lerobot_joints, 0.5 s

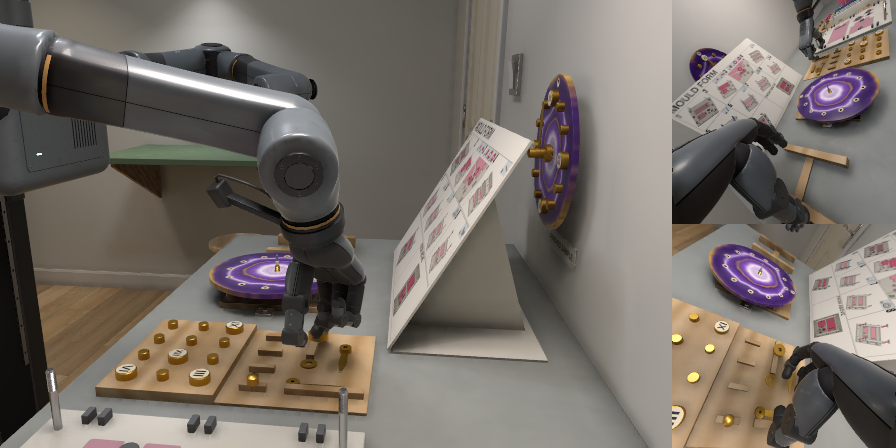R joints 79 65 -87 72 120 -63 -57, 640 -326 33, -8 -24 -97, 30 92 -26, 22, tips 17 20 108, 26 73 109, 6 44 75, -13 41 67. L joints 69 87 -72 115 -89 42 -173, 507 156 101, -1 0 -100, -80 60 0, 82, tips 17 3 124, 28 -96 124, 6 -96 125, -17 -96 121. Torso joints 625. Base. Camera 765 -876 313, -17 95 -25, 98 18 0
{"right_j1.pos": 78.9, "right_j2.pos": 65.0, "right_j3.pos": -86.7, "right_j4.pos": 71.5, "right_j5.pos": 119.8, "right_j6.pos": -63.4, "right_j7.pos": -57.4, "right_grip.pos": 23, "right_thumb_x.pos": 17.2, "right_thumb_y.pos": 19.6, "right_thumb_z.pos": 108.2, "right_index_x.pos": 26.4, "right_index_y.pos": 73.1, "right_index_z.pos": 109.4, "right_middle_x.pos": 5.6, "right_middle_y.pos": 43.8, "right_middle_z.pos": 74.6, "right_ring_x.pos": -13.1, "right_ring_y.pos": 40.7, "right_ring_z.pos": 67.1, "left_j1.pos": 68.7, "left_j2.pos": 87.5, "left_j3.pos": -72.2, "left_j4.pos": 114.7, "left_j5.pos": -88.8, "left_j6.pos": 42.4, "left_j7.pos": -172.8, "left_grip.pos": 86, "left_thumb_x.pos": 17.1, "left_thumb_y.pos": 2.9, "left_thumb_z.pos": 123.6, "left_index_x.pos": 28.1, "left_index_y.pos": -95.7, "left_index_z.pos": 124.5, "left_middle_x.pos": 5.6, "left_middle_y.pos": -95.7, "left_middle_z.pos": 124.7, "left_ring_x.pos": -17.0, "left_ring_y.pos": -96.1, "left_ring_z.pos": 121.0, "t1.pos": 625.4, "forward.pos": 0.0, "left.pos": 0.0, "turn_left.pos": 0.0}

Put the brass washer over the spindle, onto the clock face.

{"right_j1.pos": 81.7, "right_j2.pos": 73.8, "right_j3.pos": -95.7, "right_j4.pos": 88.3, "right_j5.pos": 107.7, "right_j6.pos": -43.0, "right_j7.pos": -14.8, "right_grip.pos": 18, "right_thumb_x.pos": 17.3, "right_thumb_y.pos": 23.1, "right_thumb_z.pos": 107.4, "right_index_x.pos": 26.1, "right_index_y.pos": 68.0, "right_index_z.pos": 108.5, "right_middle_x.pos": 5.6, "right_middle_y.pos": 43.7, "right_middle_z.pos": 73.2, "right_ring_x.pos": -13.1, "right_ring_y.pos": 39.9, "right_ring_z.pos": 65.8, "left_j1.pos": 68.7, "left_j2.pos": 87.4, "left_j3.pos": -72.3, "left_j4.pos": 114.7, "left_j5.pos": -88.9, "left_j6.pos": 42.4, "left_j7.pos": -172.8, "left_grip.pos": 86, "left_thumb_x.pos": 17.0, "left_thumb_y.pos": 2.1, "left_thumb_z.pos": 123.8, "left_index_x.pos": 28.0, "left_index_y.pos": -95.9, "left_index_z.pos": 124.5, "left_middle_x.pos": 5.6, "left_middle_y.pos": -95.9, "left_middle_z.pos": 124.7, "left_ring_x.pos": -17.1, "left_ring_y.pos": -95.9, "left_ring_z.pos": 121.0, "t1.pos": 625.5, "forward.pos": 0.0, "left.pos": 0.0, "turn_left.pos": 0.0}
